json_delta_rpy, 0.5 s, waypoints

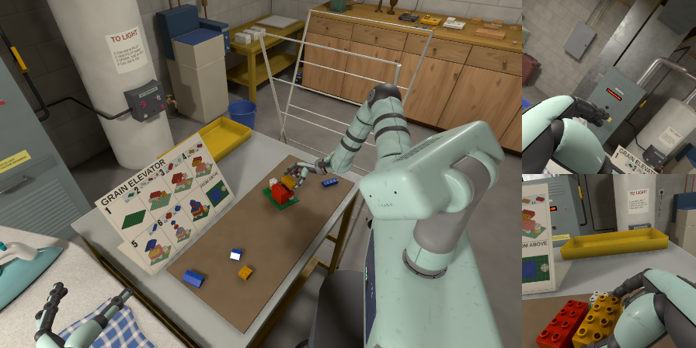R 333 -506 83, 54 57 -62, 72 -69 0, 39, tips 13 5 105, 13 76 106, 5 38 53. L 508 205 495, 17 -98 -13, -98 -18 3, 81, tips 13 10 103, 18 -89 104, 3 -89 105. Base. Camera 228 335 893, 19 -71 -68, -97 -24 -1

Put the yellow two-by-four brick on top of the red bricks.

{"right": {"position": {"x": 5.5, "y": 9.7, "z": -3.4}, "rotation": {"roll": 0.0, "pitch": 0.1, "yaw": 0.5}, "grip": 0.29, "thumb": {"thumb_x": 0.7, "thumb_y": 14.1, "thumb_z": -0.6}, "index": {"index_x": 1.4, "index_y": -14.4, "index_z": -0.1}, "middle": {"middle_x": 0.0, "middle_y": 0.0, "middle_z": -0.1}}, "left": {"position": {"x": 0.1, "y": 0.1, "z": -0.1}, "rotation": {"roll": -0.1, "pitch": 0.0, "yaw": 0.0}}, "base": {"forward": 0.1, "left": 0.0, "turn_left": 0.0}}
